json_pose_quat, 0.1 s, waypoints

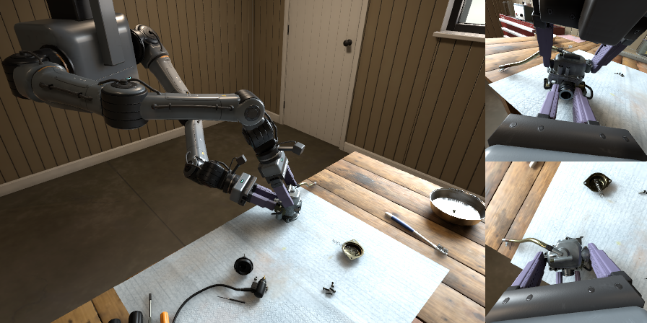R 729 -93 1005, 45 6 -89, 12 -99 0, 82. L 681 -92 960, 97 2 -26, 2 -100 0, 29. Base. Camera 876 -821 1550, -32 80 -51, 93 36 -2
{"right": {"position": [0.729, -0.093, 1.005], "rotation": [0.014, -0.970, -0.061, -0.235], "gripper": 0.082}, "left": {"position": [0.681, -0.092, 0.960], "rotation": [0.007, -0.793, -0.008, -0.609], "gripper": 0.029}, "base": [0.000, 0.000, 0.000]}

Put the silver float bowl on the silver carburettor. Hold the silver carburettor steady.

{"right": {"rotation": [0.015, -0.970, -0.065, -0.235], "gripper": 0.094}, "left": {"position": [0.680, -0.092, 0.960], "rotation": [0.008, -0.795, -0.009, -0.607], "gripper": 0.000}}
